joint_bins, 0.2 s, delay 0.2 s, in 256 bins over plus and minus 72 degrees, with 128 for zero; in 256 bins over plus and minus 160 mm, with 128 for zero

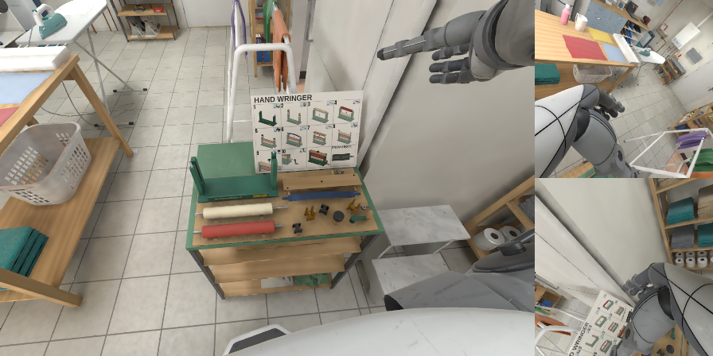R joints 16 116 23 143 -96 92 -5, 419 -354 585, 83 17 -53, 1 -96 -29, 104, tips 9 -10 133, 25 112 135, 7 113 135, -11 113 131. L joints 65 82 -22 120 -108 80 -41, 591 238 644, 61 -69 -39, -58 -72 37, 104, tips 9 10 133, 25 -112 135, 6 -113 135, -11 -113 131. Torso joints 884. Base. Head -17 52. Camera 126 -22 755, 59 -18 -79, -29 -96 0

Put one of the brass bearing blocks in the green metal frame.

125 126 127 128 132 121 131 255 128 128 128 128 128 128 128 128 128 128 128 128 128 128 128 128 128 128 128 255 128 128 128 128 128 128 128 128 128 128 128 128 128 128 128 128 128 128
